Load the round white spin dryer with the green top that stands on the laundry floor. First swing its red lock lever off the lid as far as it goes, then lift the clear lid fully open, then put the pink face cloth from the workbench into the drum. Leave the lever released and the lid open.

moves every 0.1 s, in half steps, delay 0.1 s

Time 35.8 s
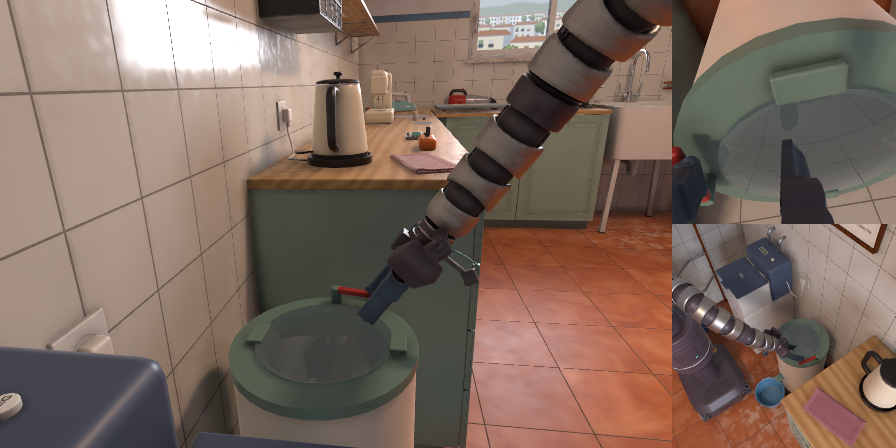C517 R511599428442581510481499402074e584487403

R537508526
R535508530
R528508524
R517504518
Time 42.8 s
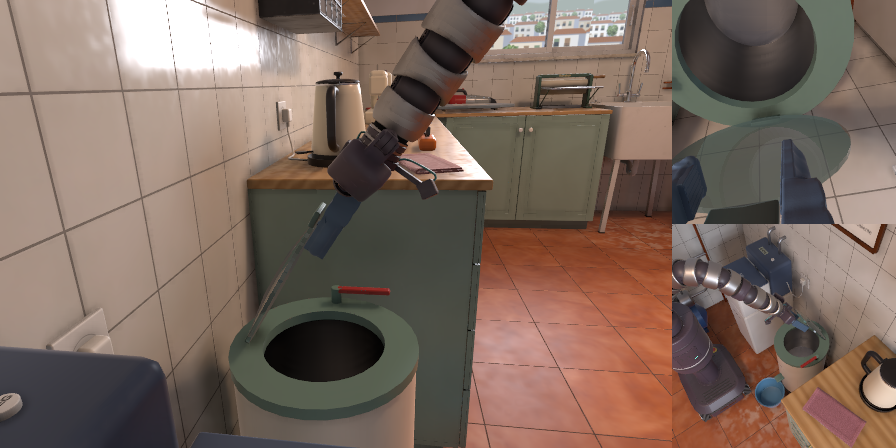C517 R488559413446584508485500401074e562449384

R424468511502498509500
R427474509502498509500
R435480509
R447484507
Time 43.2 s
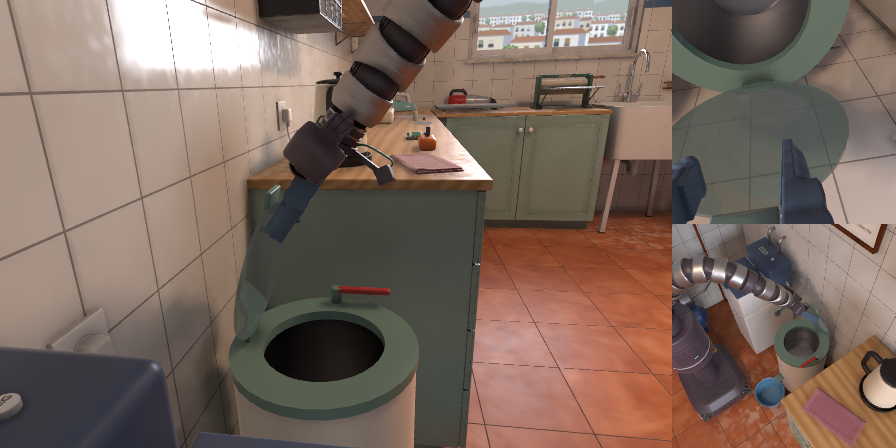C517 R472553415443582508486500401075e552450382

R456490505
R465494501
R467494501
R467494503
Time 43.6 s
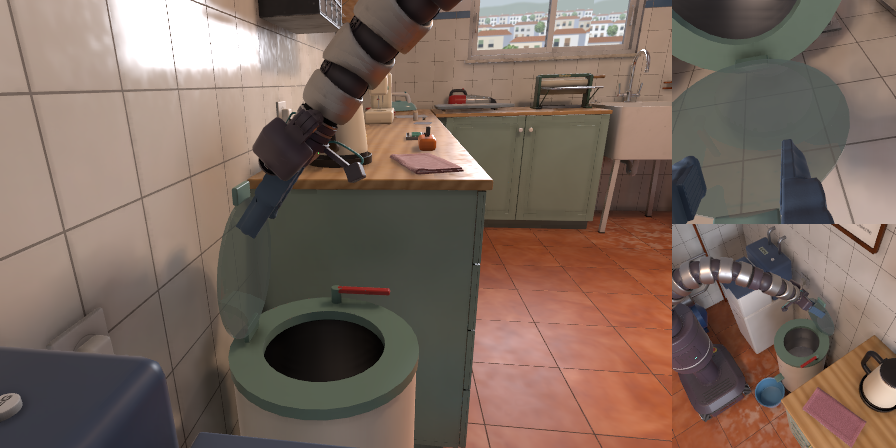C517 R462551417442581509485500401075e547454381

R469496504
R471498502
R484498501
hold
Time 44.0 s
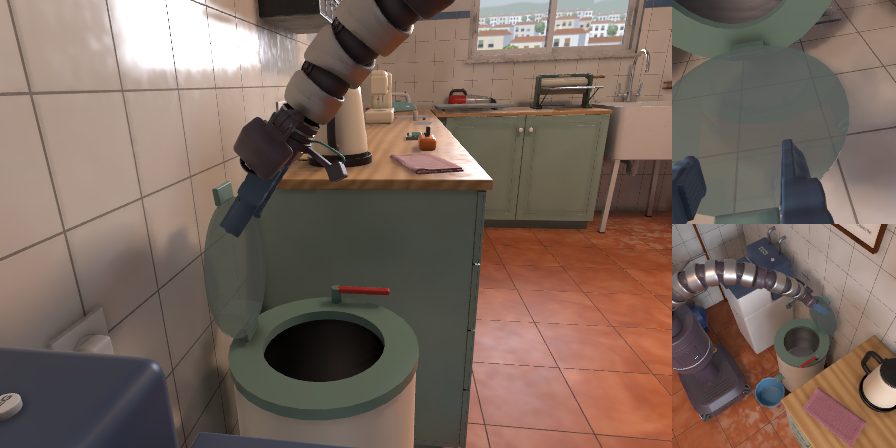C517 R456551418442581509485500401075e543458382

hold
R490498500
hold
R494496501
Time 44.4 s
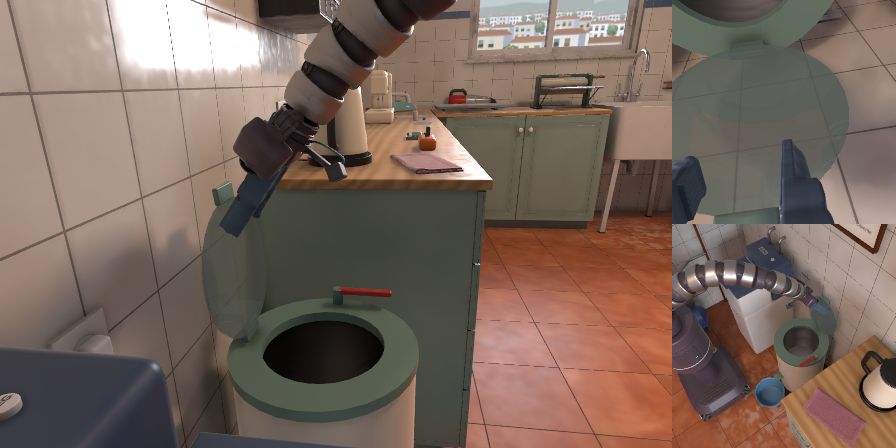C517 R456551418441581509485500401075e543458382

R507488497
R528478496
R559462494
R580452497500504500500
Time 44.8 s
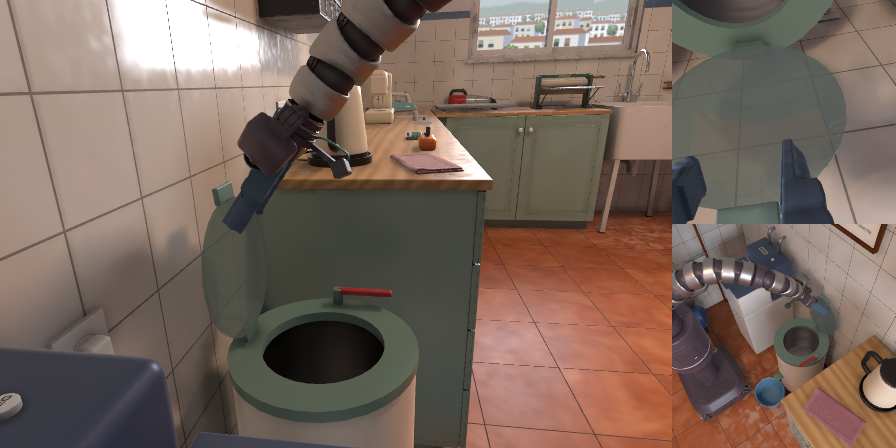C517 R459549417441580509485500401075e545455381

R589448505498508500500
R592452519498512498500
R587452541498518498500
R582458556497522497500
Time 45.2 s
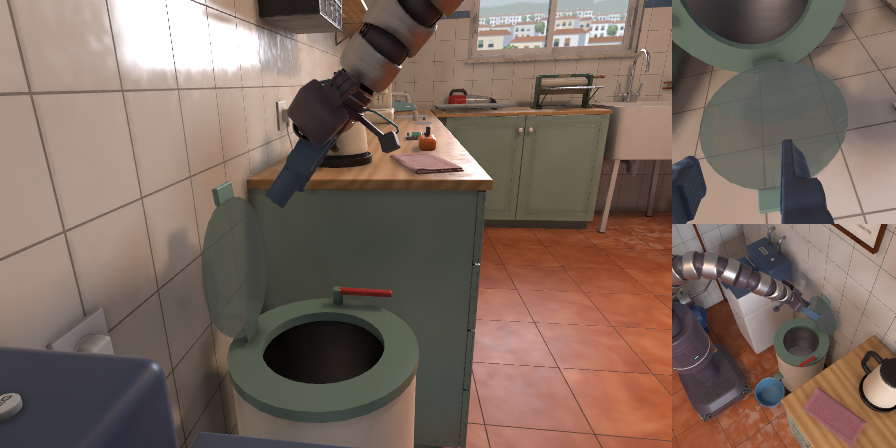C517 R478539420440579513478499402075e559442380

R575462571496528499500
R571468578498530500500
R570468582498532498500
R569468580498532500500
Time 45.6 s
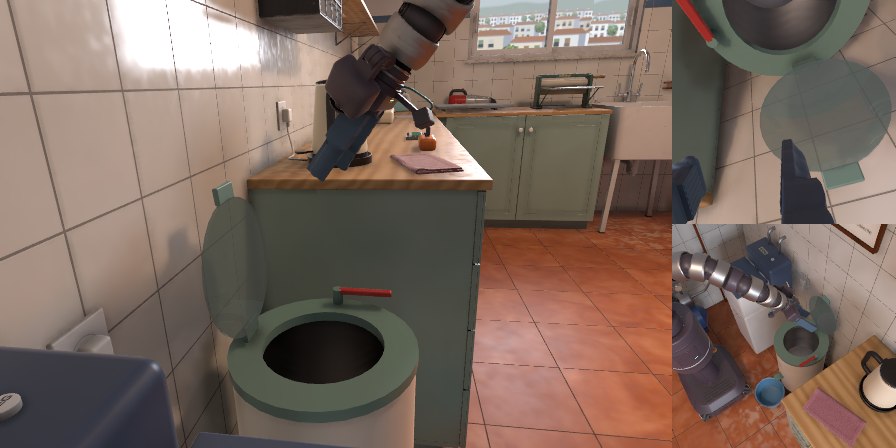C517 R493532435443579522459497409075e569435382

R570470582498534500500e517490506
R569476580498532500500e513496507
R567482578498532500500
R569484578498532500500
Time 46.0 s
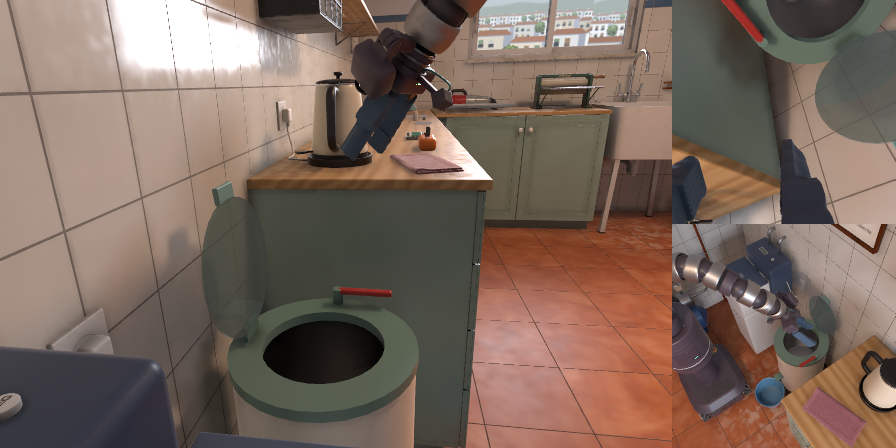C517 R508526453450580534438495422075e574433384

R571488580500532502500
R569492580500532502500
R571494580500534502500
R569498580500534500500
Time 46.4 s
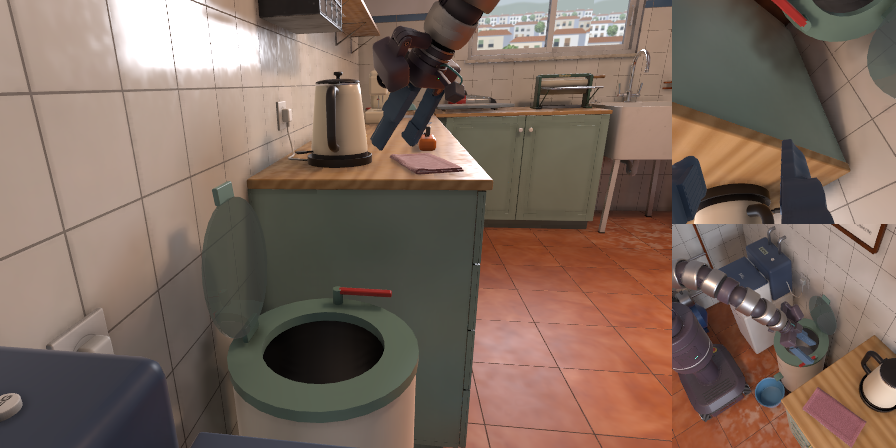C517 R523525471459580543421492439075e578434390

R571504580498532500500
R569508580498532502500
R572512576500532502500
R569506578502532502500
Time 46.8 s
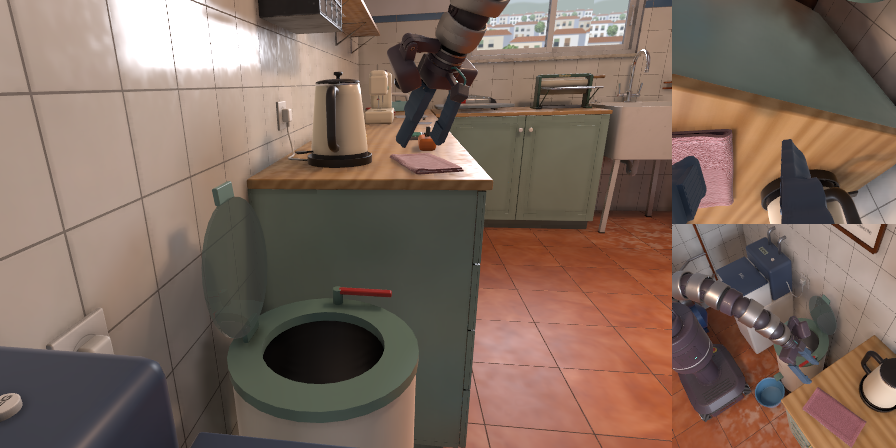C517 R538527489470582550409491460075e583440398

R568508574500532502500
R563508571500530502500
R550504554500522502500
R535502536502516502500
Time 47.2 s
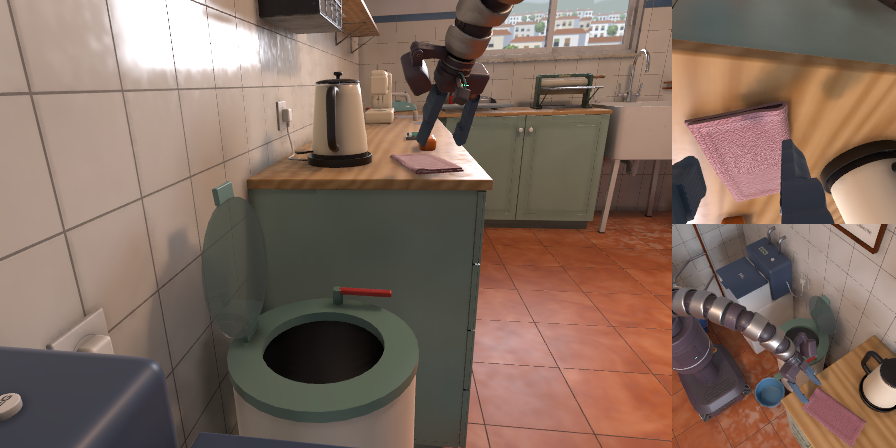C517 R552529504482582554402490481075e589447409

R519496518
hold
hold
R501496496500500500500
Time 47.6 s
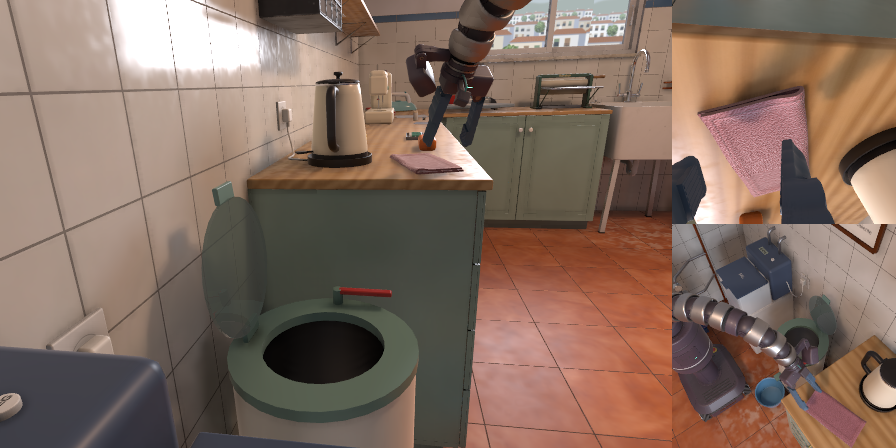C517 R556530508483582555402490486075e591450413

R500498500
R496506511
R489516524
R482530539500502500500
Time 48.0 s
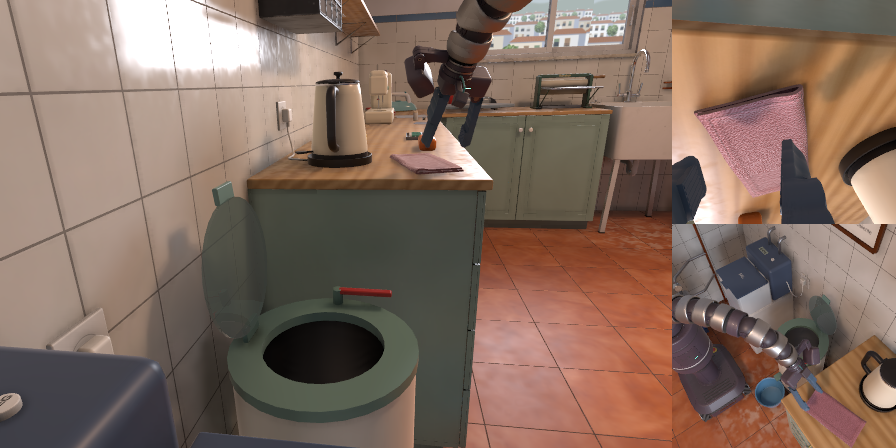C517 R555531510484582555401490486075e591451414

R477532548
R483538539
R490536529
R497530514
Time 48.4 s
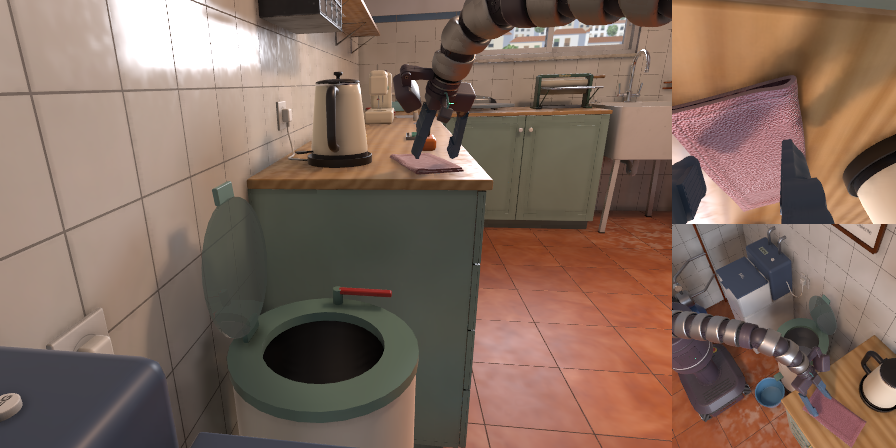C517 R550540519484582555401490487075e591467424

R499524504
R501512496
hold
R500502498
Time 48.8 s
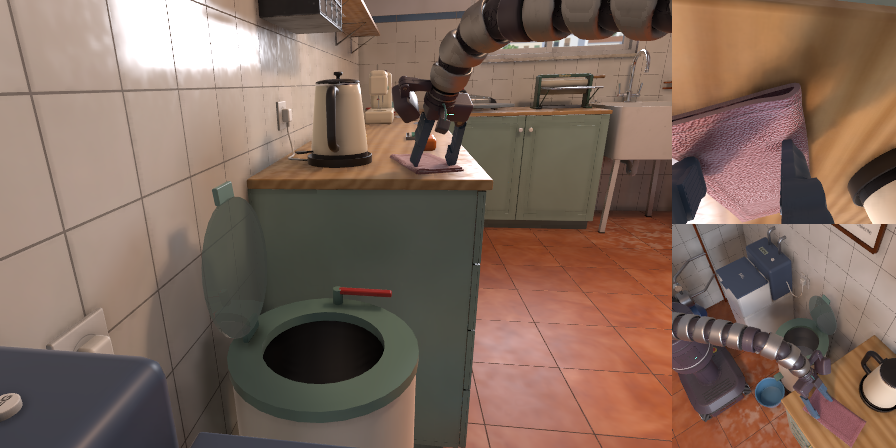C517 R550544520485582556401491487074e590471426

hold
R500500498499502504489
R500502498
R500504498499500504480
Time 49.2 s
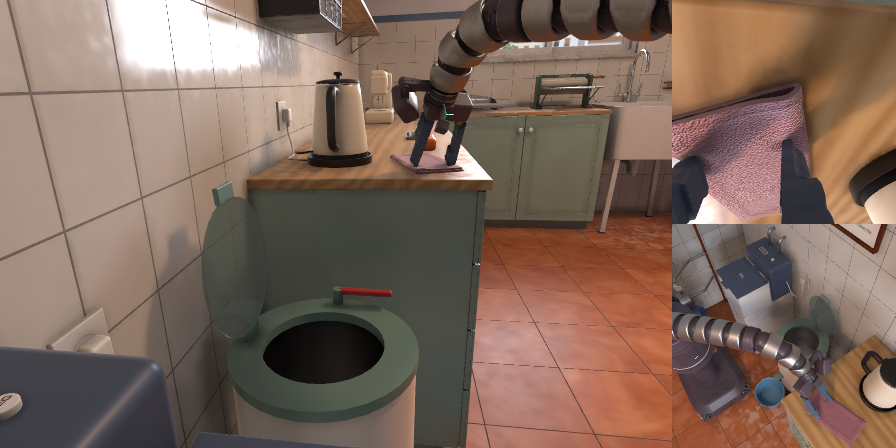C517 R550544521485582556401491487067e590472426

hold
R498504498499500506487
R498504498498500508500
R498502498500500510488
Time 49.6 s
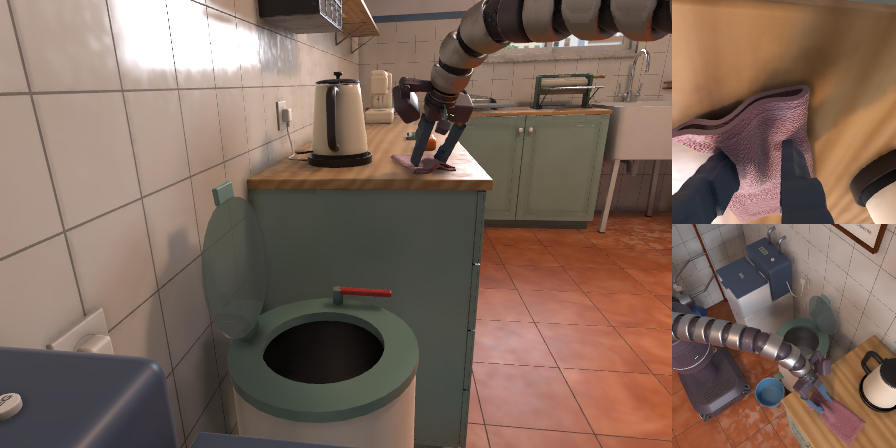C517 R550544521484582556401490487042e590472426

R498502498500500510500
R498500498498498512488
R501502496497498514500
R501500496497500514478
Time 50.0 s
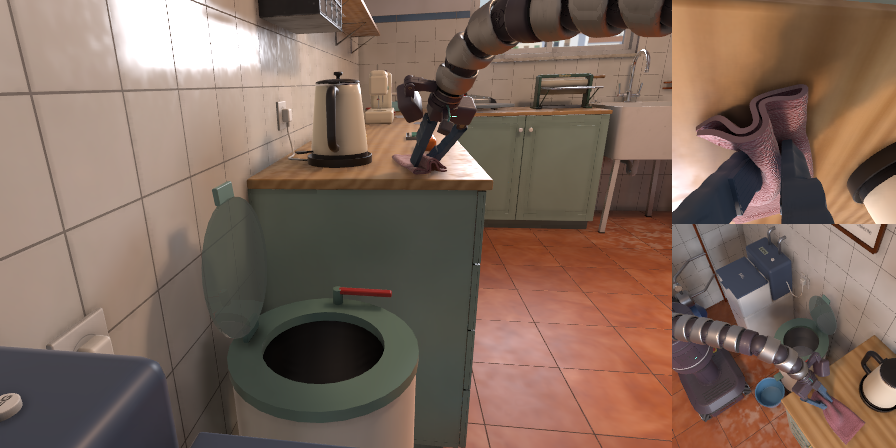C517 R550544521479581555402483487020e593471426

R503500497498500510500
R500500498498500508500
R500500498500500508500
R500500498501500506500
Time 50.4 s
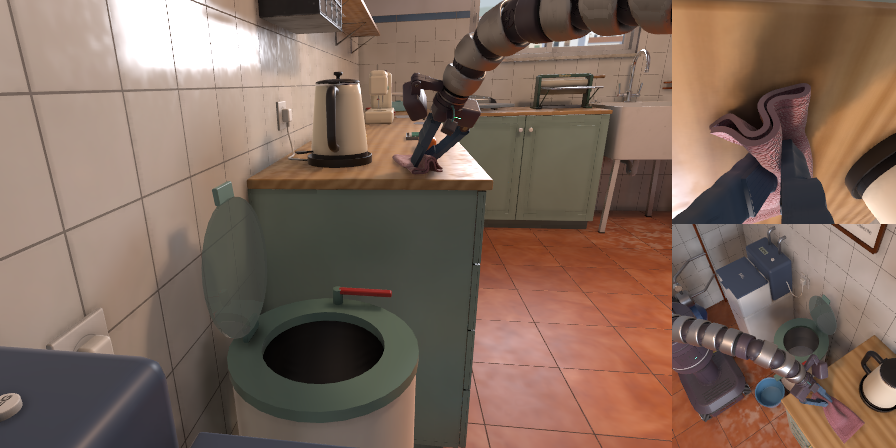C517 R550545521473580554404476488007e597471426

hold
hold
hold
hold
R501482494499500496500
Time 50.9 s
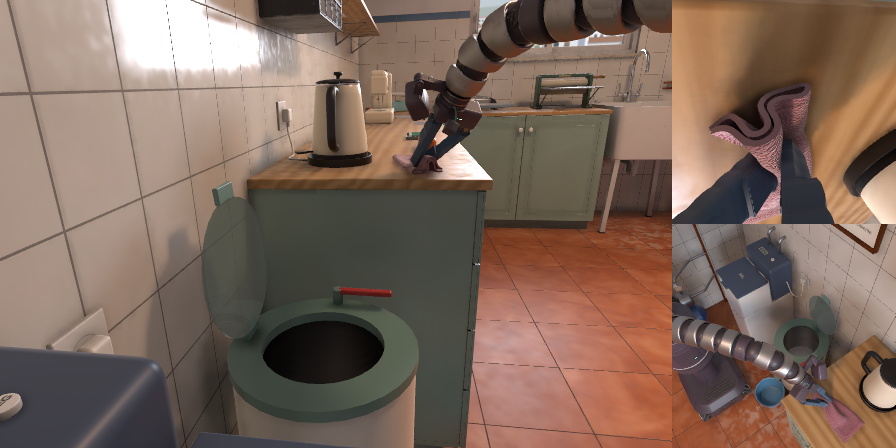C517 R550545521472579554404474487007e599471426

R499462487500500490500
R494440478501498486500
R488428469503496484500
R477424454503492486500
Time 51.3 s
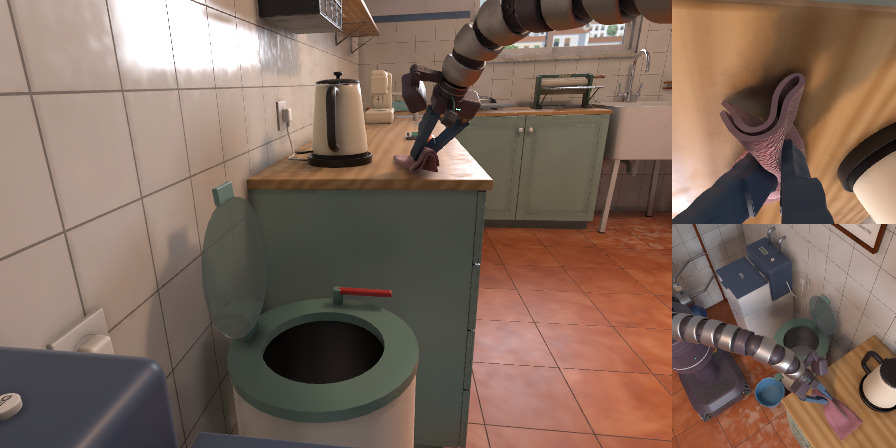C517 R549538518475580554403480486007e596466424

R469428442501488488500
R461430432500484492500
R456432427499480496500
R452446418499478496500
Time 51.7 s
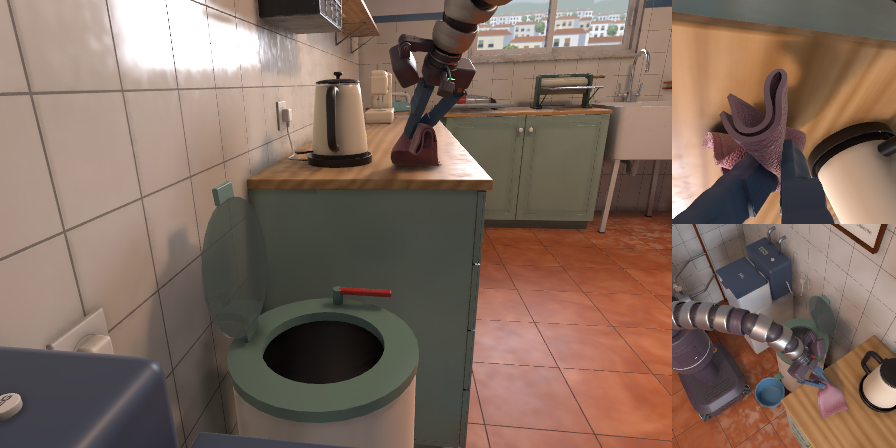C517 R543523507478581554403488478007e590452414

R451460414499478496500
R444474408499476496500
R445490404499474496500e467472436
R445508404498474498500
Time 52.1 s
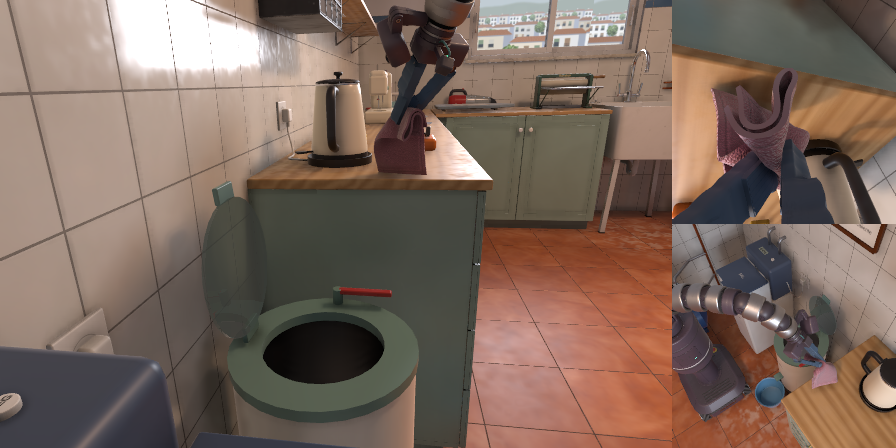C517 R533515490473581551407491464007e585443400

R448518407499476496500
R450530408499478496500
R452534410501478496500
R457540415499478496500
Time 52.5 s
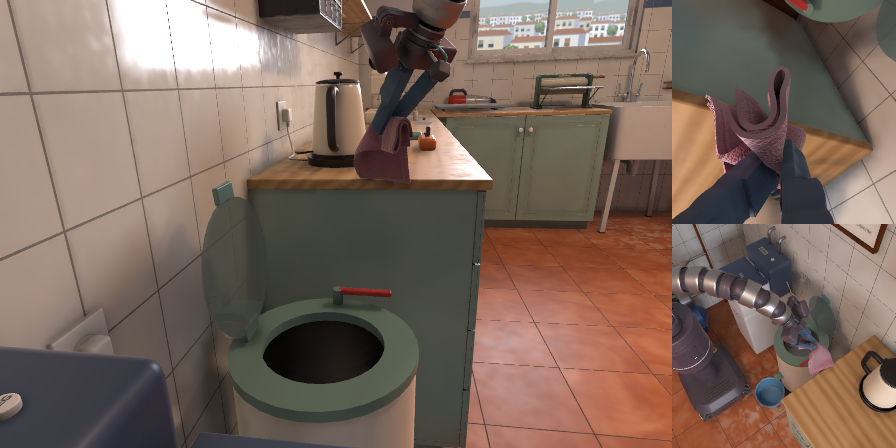C517 R521519471466582546414493449007e576440385

R458536420499480496500e459506452
R456540417499480496500e457504454
R457544415501480494500
R456540417501480494500
